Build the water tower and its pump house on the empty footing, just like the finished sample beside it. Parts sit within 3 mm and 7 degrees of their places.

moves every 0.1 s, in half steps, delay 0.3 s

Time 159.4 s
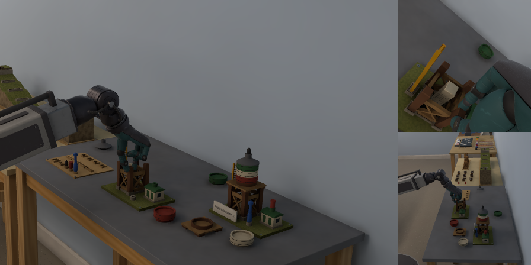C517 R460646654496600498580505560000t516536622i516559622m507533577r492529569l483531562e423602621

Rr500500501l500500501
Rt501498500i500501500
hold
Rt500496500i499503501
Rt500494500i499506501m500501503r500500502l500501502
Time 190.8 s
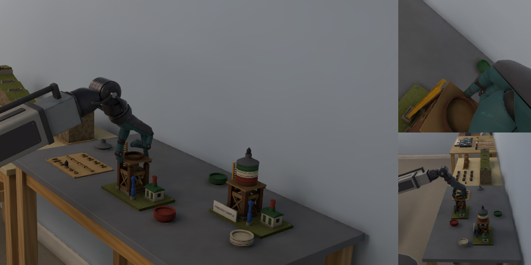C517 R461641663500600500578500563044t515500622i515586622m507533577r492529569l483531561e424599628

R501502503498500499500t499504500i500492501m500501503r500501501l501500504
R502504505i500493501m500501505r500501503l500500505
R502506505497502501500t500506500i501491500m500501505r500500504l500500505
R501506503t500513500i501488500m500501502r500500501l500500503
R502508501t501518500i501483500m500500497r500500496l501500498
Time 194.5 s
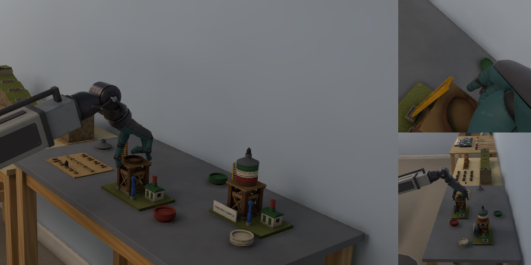C517 R461644664500600499578501562056t515496622i515598620m507536587r491531578l482532570e424601629

R533464445500504500500
R545482422500508500500t500507501i500494501m500499497r500499497l501500499
R552500412500508500500t500501500i500501500m499500500r500500499l500501501
R553516410500508500500t500502500i500499500
R552524412501508498500t500507500i500494501m500500499r500500498l501500499
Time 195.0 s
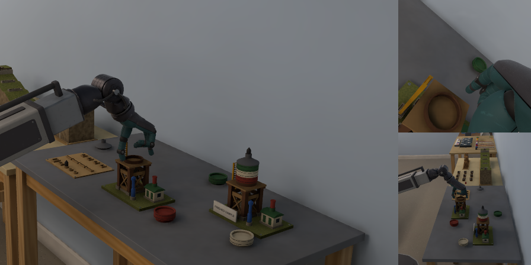C517 R466637656500600499579501561050t515500622i515594621m507536587r491531578l482532570e428595621

R550534413501510498500t500499500i500501500m500500501r500500501l501500501
R548544417500510500500r500500501
R544554424500508500500r500500501
R539562434500506500500
R527560457
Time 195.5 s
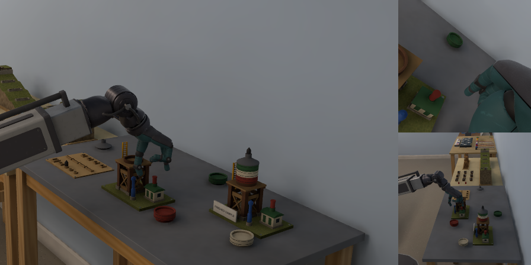C517 R479643632500600500584500554044t515505623i515591622m506536586r491531578l482532570e437602602

R513548480498502499500
R505528494
hold
hold
hold
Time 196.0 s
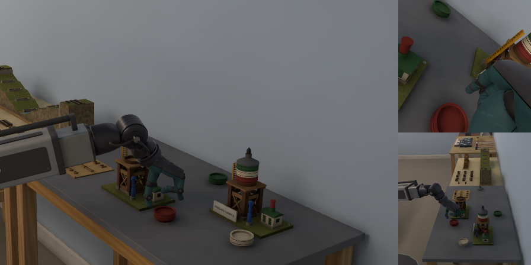C517 R486657620500600500586500551048t515501622i515594621m506536587r491531579l482532570e441612594

hold
hold
R499500502
hold
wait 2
R500510500t500503500i500497501
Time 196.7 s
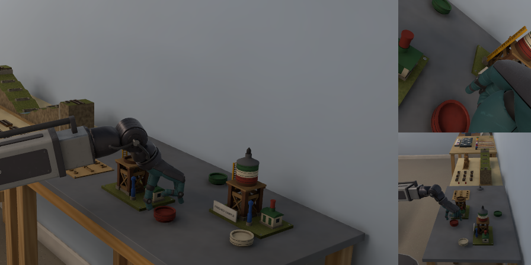C517 R486657620500600500586500551048t515501622i515594621m506536587r491531579l482532570e441612595

R498518499t500507499i500493501
R498520499t500510499i500490501
R500518500t500510500i500490501
R500514500t500504500i500496500r500500499
R500510500t500507500i500493501m501500498r500499497l500500499
R502506501t500494500i499496500m500501500r500500499l500500501
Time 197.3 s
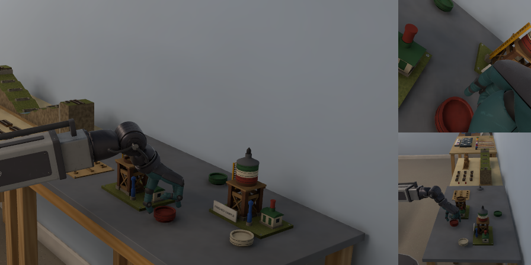C517 R486661620500600500586500551036t515509622i516585623m506536587r491531579l482532570e440615594

Rt500499500i500490500m500500499r500500499l501500500
Rt501507499i501485499m500499496r500499496l501500497
Rt501515499i501485499m500498496l502499496
Rt501515498i501488499m500498496r500499496l502499496
Rt500510499i501490499m500498496r500499496l502500496
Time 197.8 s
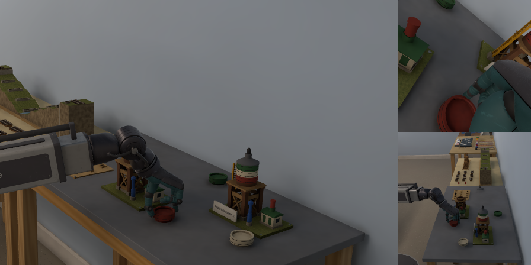C517 R486662620500600500586500551034t515509622i515579623m506536586r491531578l482532570e440616594

Rt500509499m500499496r500499496l501499496
Rt500507499m501499496r500499496l501499496
Rt500505499i501493500m501499496r500499496l501499496
Rt499502499i500495500m500499496r500499496
R502500501t499499499i500497500m500500497l500501499
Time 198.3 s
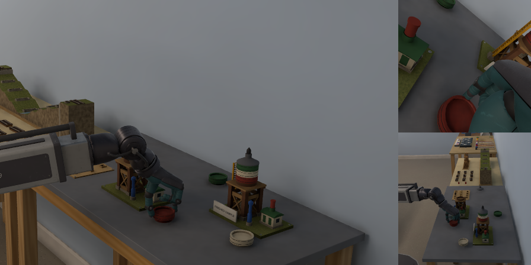C517 R486662620500600500586500551030t515511622i515578623m506533579r492529572l483530563e440616594

R502486501m500501500r500501498l500501502
R499468502t500505500i500493500
R494440512500502500500t501512499i501489499m500500499r500501498l500501501
R485418528t501515499i501487499m500499497r500500497l500500499
R475414548500504500500t501514498i501484498m500499496r500500496l501500498
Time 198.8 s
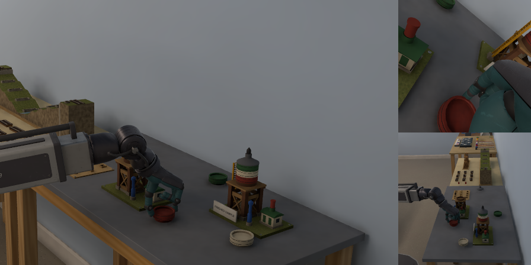C517 R486660620500600500586500551032t514509622i515579623m507533575r492529568l483531560e440614594

R467422564500504500500t501511498i501487499r500500496l501500498
R459436578500504500500t500507499i501490500m500500498
R455448587500506500500t500505499i501492500m500500501l500500501
R453460591499506502500t499503499i501492500m500500503r499500500l500500503
R451470594501506503500t500507499i501490500m500501504r499500502l500500504
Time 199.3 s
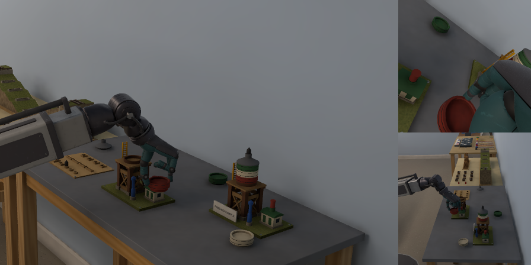C517 R479640631501600500588500548029t515512622i515578623m507532572r492529565l483531557e434597606

R451482594502506501500t500513498i501484499m500501502r499500501l501500503
R451492590500506500500t500516497i501481498m500500499r500500498l501500501
R461506570500504500500i502481498m500500497r500500496l501500499
R475516548502504501500t500515498m500500497l501500498
R490514524m500500497
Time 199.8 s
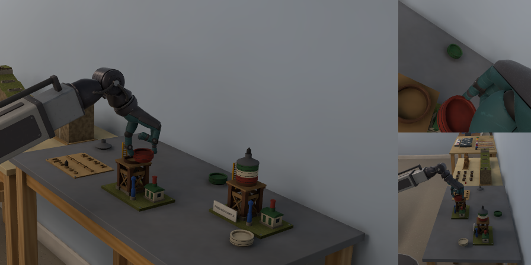C517 R466632655500600500590500543029t515512622i515579623m507533575r492529567l483531560e423591628

hold
hold
hold
hold
hold
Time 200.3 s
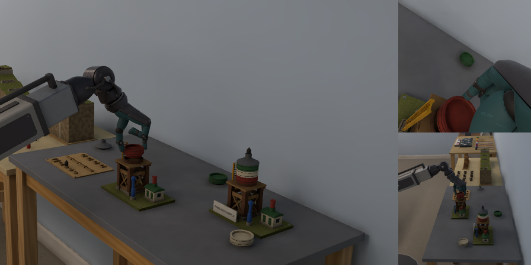C517 R461634664500600500591500541029t514511623i515578623m507533570r492529565l483531557e420593633

R504500497
hold
hold
hold
R501504503497500501500
R501508503
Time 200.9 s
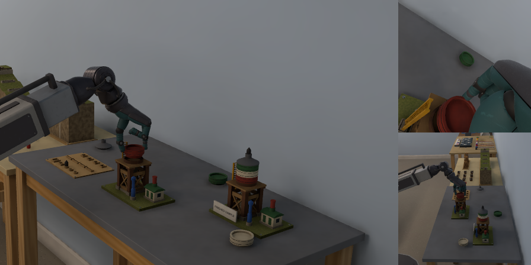C517 R461634664500600500591500541029t514511623i515578623m507533570r492529565l483531557e420593633

R499510502497500501500
R500508500
R502510501
R503512499t502515497i501483498r500500498
R503512499
R502510501
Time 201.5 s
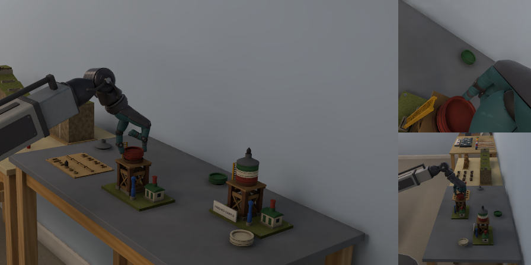C517 R461636664500600498591501541029t514511623i515578623m507533570r492529565l483531557e420594634

R502506501
Rt500512498i502485499
Rt499510498i501487499
Rt499508498i501488499
Rt500508499i501490500
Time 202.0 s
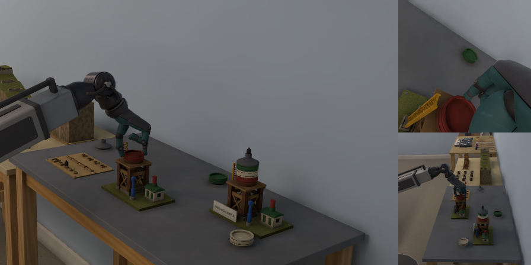C517 R461638664500600499591501541029t516512622i515578623m507533570r492529564l483531557e420596634

Rt500502500i501496500r500500499
Rt500499500i501500500r500500501l500500501
Rr499500500l499500500
Rt500499500i500501500r500500499l501500500
Rr500500499l501500500
Rt500497500i499503500
Rt500493499i500507499m500500505r500500503l500500503
Rt500492499i500509499m499501510r499501506l500500505
Rt500496500m499502511l500501510
